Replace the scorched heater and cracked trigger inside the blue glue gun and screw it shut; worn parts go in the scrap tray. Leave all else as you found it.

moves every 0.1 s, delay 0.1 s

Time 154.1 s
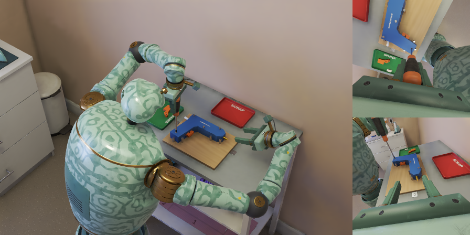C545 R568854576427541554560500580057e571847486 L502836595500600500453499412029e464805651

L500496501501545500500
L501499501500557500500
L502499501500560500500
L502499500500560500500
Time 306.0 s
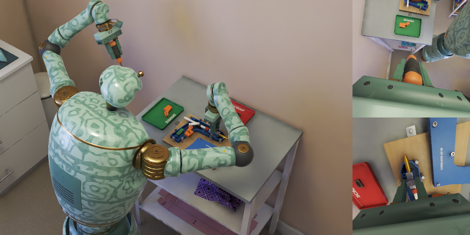C545 R544871598501600501441502419023e562831529 L439822664532591472434500425031e364815669

R499510498
R499511498
R499511498
hold
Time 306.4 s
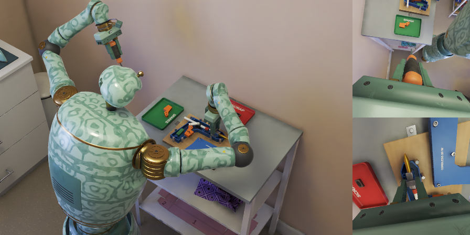C545 R544871598501600502441502419023e562831529 L438822664532591472434500425031e364815669

hold
hold
hold
hold
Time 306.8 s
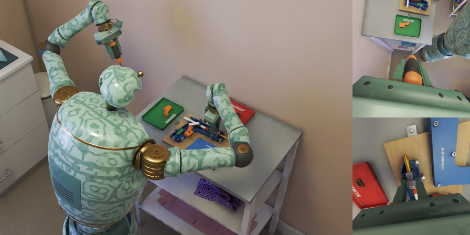C545 R544871599501600502441503419023e562831529 L438822664532591472434500425031e364815669

hold
R498507497
R498504497
R498500498
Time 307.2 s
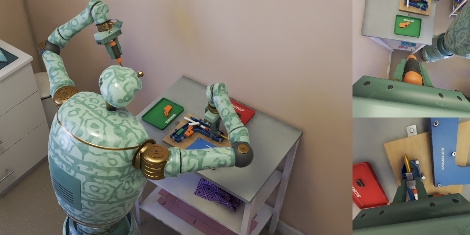C545 R544871599501600502441502419023e562831529 L439822664532591472434500425031e364815669

R498497498499500501500
R498497497505500496500
R499497497511500492500
R499498498509500494500
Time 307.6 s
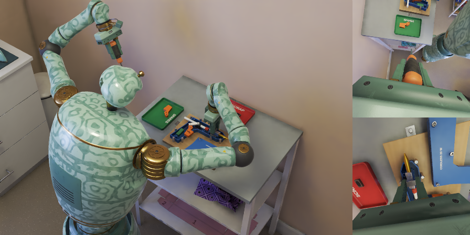C545 R544870598504600506441507419023e562832526 L439822664532591472434500425031e364815669

hold
R500502500
R500503500
R500502500
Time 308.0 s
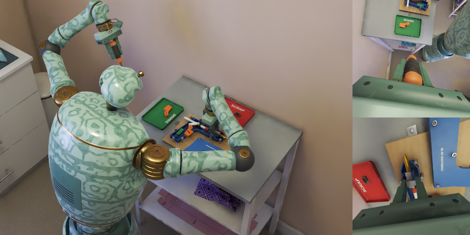C545 R544871598508599511442513420023e562833525 L439822664532591472434500425031e364815669

R500501501
R501500501497500502500
R500501500493500505500
R500501500492500506500
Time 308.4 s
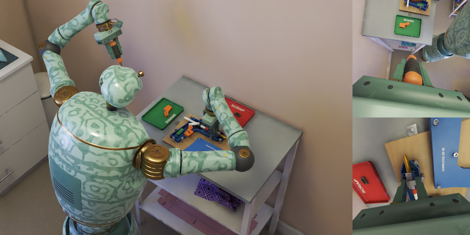C545 R544871598506600508441510420023e562832527 L439822664532591472434500425031e364815669

R499502499493500505500
R499503499
R499505499
R499507499
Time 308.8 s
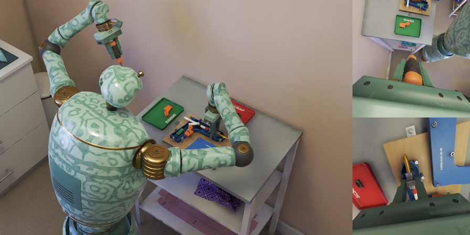C545 R544871598500600501441501419023e562831529 L439822664532591472434500425031e364815669

R499508498
R499510498
R499511498
hold
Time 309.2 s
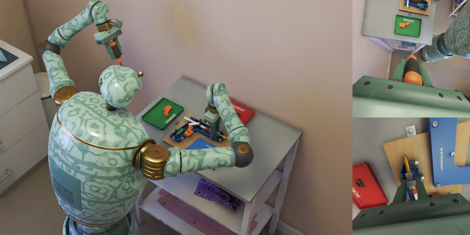C545 R544871598501600502441502419023e562831529 L438822664532591472434500425031e364815669

hold
R499507498
R499504498
R499500498
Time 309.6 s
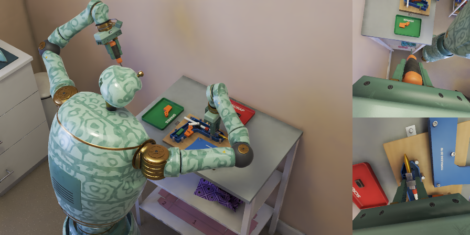C545 R544871598501600502441502419023e562831529 L439822664532591472434500425031e364815669

R499497498500500500500
R498497498505500496500
R498497498511501492500
R498498498509501494500
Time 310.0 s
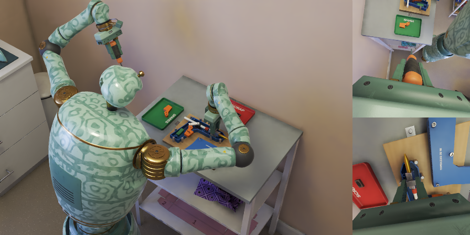C545 R544870598504600505441507420023e562832526 L439822664532591472434500425031e364815669

R500499499504500497500
R500502500
R500503500
R500502500
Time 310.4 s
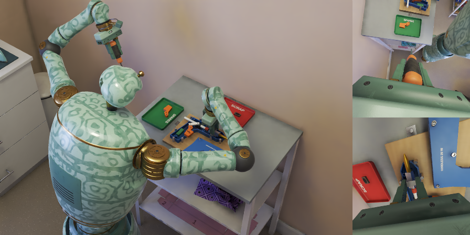C545 R544871598509599511441514420023e562833525 L439822664532591472434500425031e364815669

R500500501499500501500
R500500501496500503500
R500501500493500505500
R500501500493500506500
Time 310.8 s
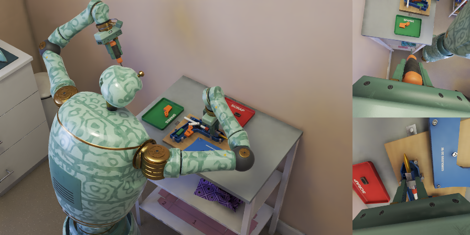C545 R544871598506600508441509420023e562832527 L439822664532591472434500425031e364815669

R500502499494500505500
R499503499
R499505498498500501500
R499507498
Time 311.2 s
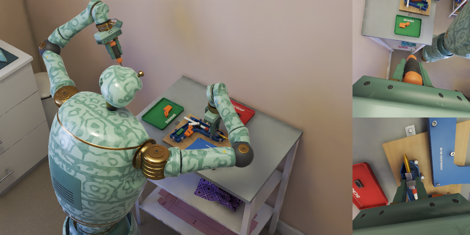C545 R544871598501600501441501420023e562831529 L439822664532591472434500425031e364815669

R499508498
R499509498
R499510498
hold
hold
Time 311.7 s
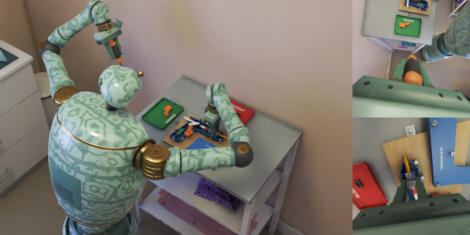C545 R544871598501600502441502420023e562831529 L438822664532591472434500425031e364815669

R499507498
R499503498
R499500498
R499497498500500500500
R499496498506500495500
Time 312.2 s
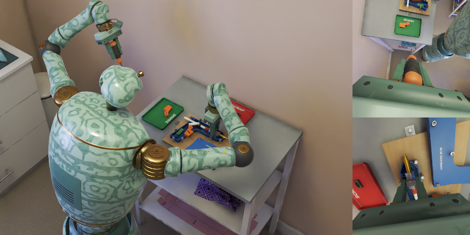C545 R544871598500600500441500420023e562831529 L439822664532591472434500425031e364815669

R500496499511500492500
R499498499509500494500
hold
R500502500
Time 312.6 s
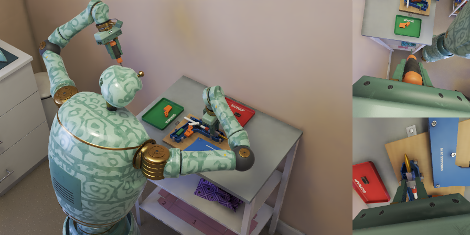C545 R544870598508599511441514420023e562832525 L439822664532591472434500425031e364815669

R500503500
R500502500
R501501501499500500500
R501500501496500502500
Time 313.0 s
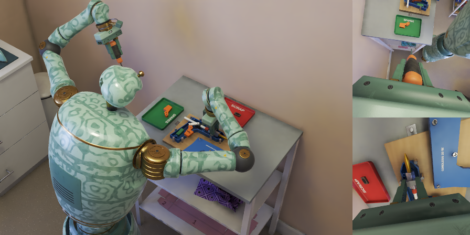C545 R544871598508599511441514420023e562833525 L439822664532591472434500425031e364815669

R500500500493500505500
R499501500493500506500
R500502500494500505500
R499503499
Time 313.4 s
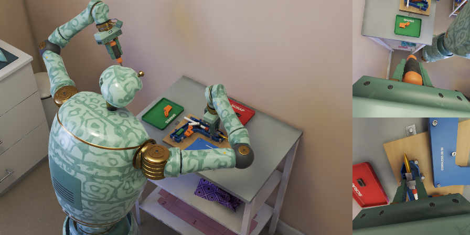C545 R544871598501600503440503420023e562831529 L439822664532591472434500425031e364815669

R499505498498500501500
R499506498
R499507498
R499509498
R499510498
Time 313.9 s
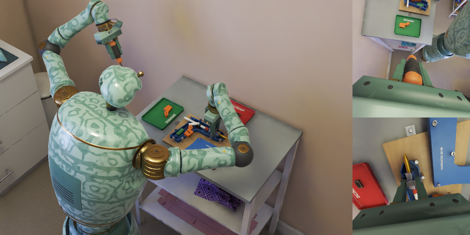C545 R544871598500600501440501420023e562831529 L439822664532591472434500425031e364815669

hold
hold
R499507498
R499503498
R499500498
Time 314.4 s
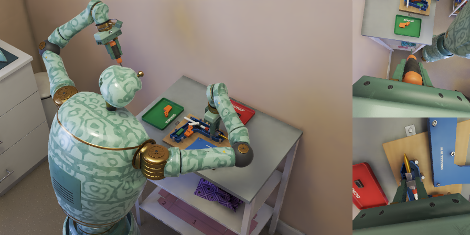C545 R544871598500600501440501420023e562831529 L439822664532591472434500425031e364815669

R499497498500500500500
R499496498506500495500
R499497498511500492500
R499498497509500494500
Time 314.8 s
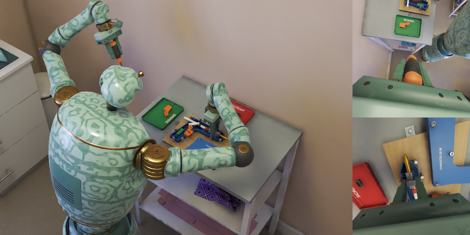C545 R544870598505600506441507420023e562832526 L439822664532591472434500425031e364815669

R500499499
R500501500
R500503500
R500502500
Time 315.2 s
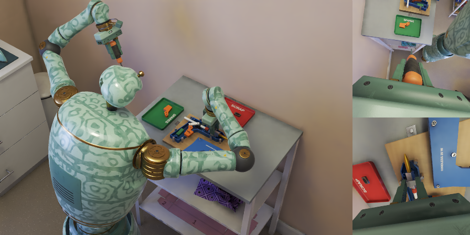C545 R544870598508599511441514420023e562833525 L439822664532591472434500425031e364815669

R501501501
R501500501496500502500
R500501500493500505500
R499501500492500506500
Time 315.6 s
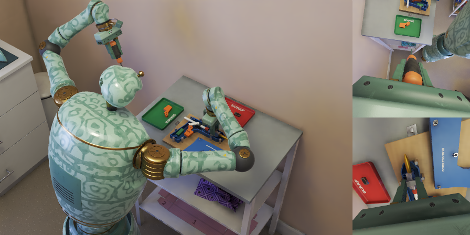C545 R544871598506600508441510420023e562832527 L439822664532591472434500425031e364815669

R499501499494500505500
R499503499496500503500
R499505499
R499506498
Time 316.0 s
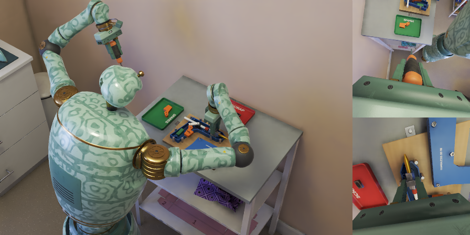C545 R544871598500600501440501420023e562831529 L439822664532591472434500425031e364815669

R499508498
R499509498
R499510498
hold
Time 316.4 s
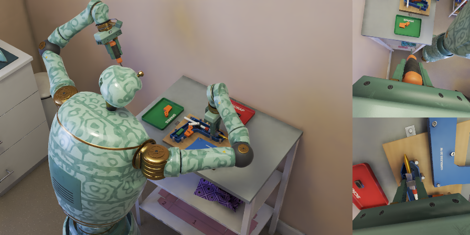C545 R544871598501600501440501420023e562831529 L438822664532591472434500425031e364815669

hold
R499507498
R499503498
R499500498
R499497498500500499500
R498496498506500495500
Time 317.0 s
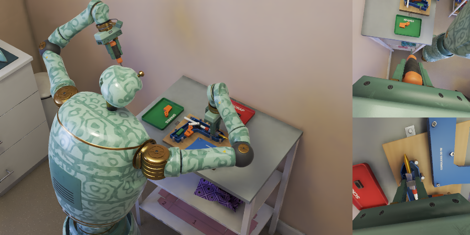C545 R544871598500600500440500420023e562831529 L439822664532591472434500425031e364815669

R498497499511500492500
R498498499509500494500
hold
R500501500
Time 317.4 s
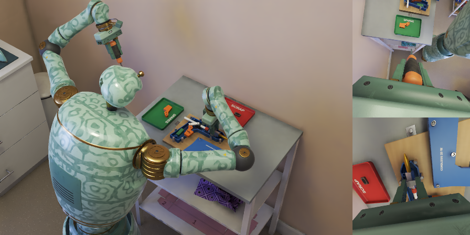C545 R544870597508599511441514421023e562832525 L439822664532591472434500425031e364815669

R500503500
R500503500
R500501501
R500500501496500503500
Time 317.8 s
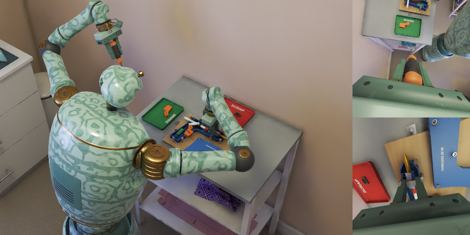C545 R544871598508599511441514421023e562833525 L439822664532591472434500425031e364815669

R500500500493500505500
R500501500492500506500
R500502500494500505500
R499503499
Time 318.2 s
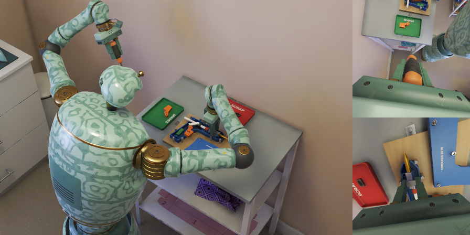C545 R544871598501600502440503420023e562831529 L439822664532591472434500425031e364815669

R499504498
R499506498499500500500
R499507498
R499509498
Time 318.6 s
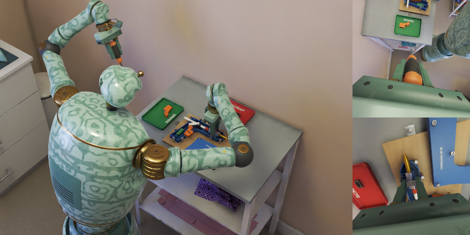C545 R544871598501600501440501420023e562831529 L439822664532591472434500425031e364815669

R499510498
hold
hold
R500507498
R500503498
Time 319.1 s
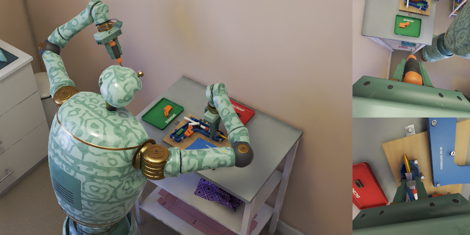C545 R544871598501600502440502420023e562831529 L438822664532591472434500425031e364815669

R500500499
R499497498500500500500
R499496497506500495500
R499496497511500492500
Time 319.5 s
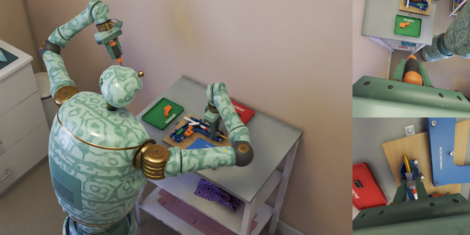C545 R544871598501600501440501420023e562831528 L439822664532591472434500425031e364815669

R499498498509500494500
hold
R500502500
R500503500
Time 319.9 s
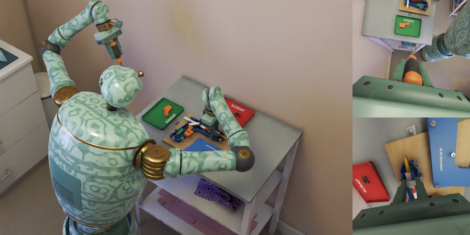C545 R544870597508599511441514421023e562832525 L439822664532591472434500425031e364815669

R500502500
hold
R500500501496500502500
R500501501493500505500
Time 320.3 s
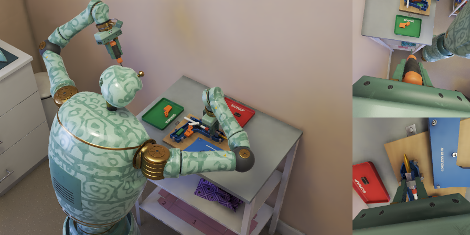C545 R544871598508599511441513420023e562832526 L439822664532591472434500425031e364815669

R500501500492500506500
R500502499494500505500
R500503499
R499505498498500501500
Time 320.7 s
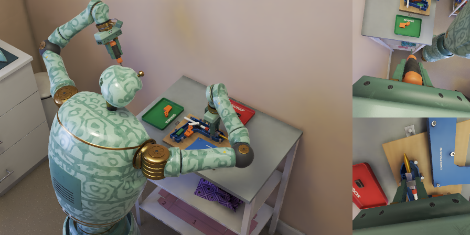C545 R544871598500600501440501420023e562831529 L439822664532591472434500425031e364815669

R499506498499500500500
R499507498
R499509498
R499510498
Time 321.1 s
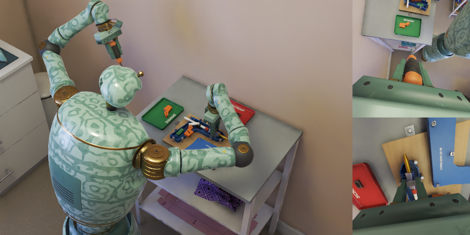C545 R544871598501600501440501420023e562831529 L439822664532591472434500425031e364815669

hold
hold
R500507498
R500504498
R499501499
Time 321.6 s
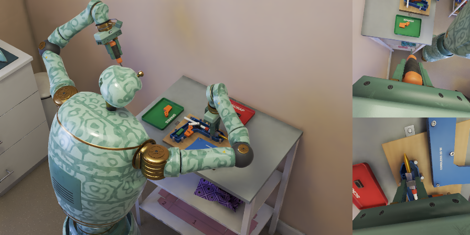C545 R544871598500600501440501420023e562831529 L439822664532591472434500425031e364815669

R499497499
R499491499
R500486499
R500489499
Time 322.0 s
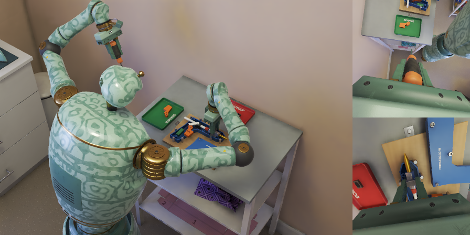C545 R544869598500600500440500420023e562829529 L439822664532591472434500425031e364815669

R500495499
hold
hold
R492493487
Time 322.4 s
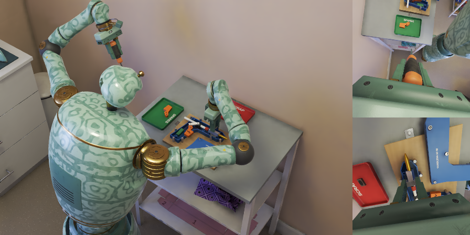C545 R544867598500600500440500420023e562828529 L439822664532591472434500425031e364815669

R483488473
R478493464
R477505463
R481515470
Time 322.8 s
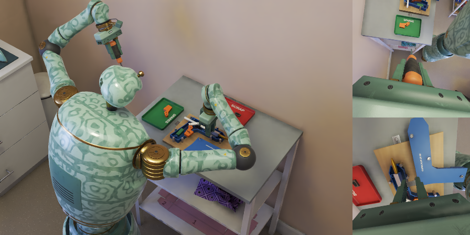C545 R536865585501600501440501420023e563829520 L439822664532590472434500425031e364815669

R487520480
R494519491
R498514496
R499507499
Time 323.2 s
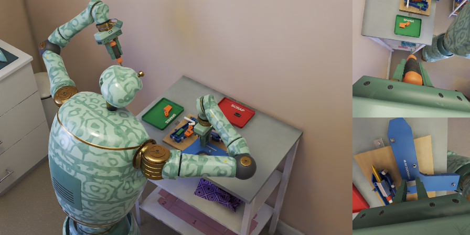C545 R533873580500600500440500420023e563833516 L439822664532591472434500425031e364815669

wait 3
R500502500500500500510
R500502500500500500504
R500499500
R500493500
R502484503
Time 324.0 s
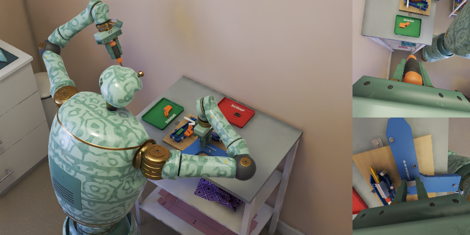C545 R533873580500600500440500420023e563833516 L439822664532591472434500425031e364815669

R506477510
R512478519
R518485528
R520493530
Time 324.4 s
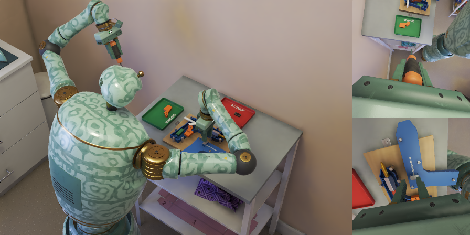C545 R536864586500600500440500420027e563828522 L439822664532591472434500425031e364815669

R518500528
R514505522
R510510515
R506509509
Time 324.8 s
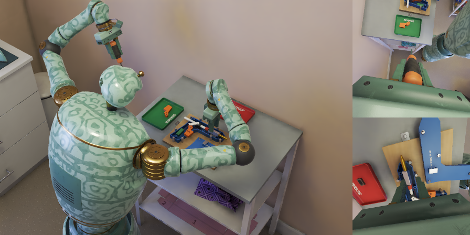C545 R543865596500600500440500420027e562827529 L439822664532591472434500425031e364815669

R502505504
hold
hold
hold
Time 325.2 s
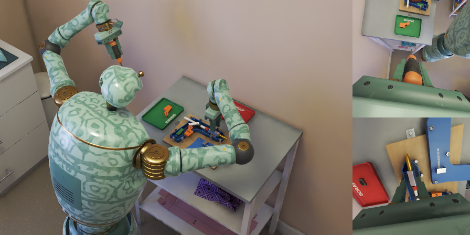C545 R544867598500600500440500420027e562828530 L439822664532591472434500425031e364815669

R500501499494500504497
R500502500489500508500
R499503501486500510500
R499503500486500511500
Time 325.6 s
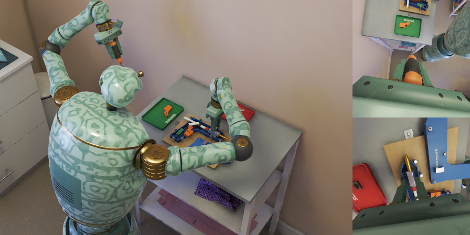C545 R544868598491599487441484421024e561826535 L439822664532591472434500425031e364815669

R499502500486500511500
R500502500486500510500
R500504500488500508500
R499506500492500506500
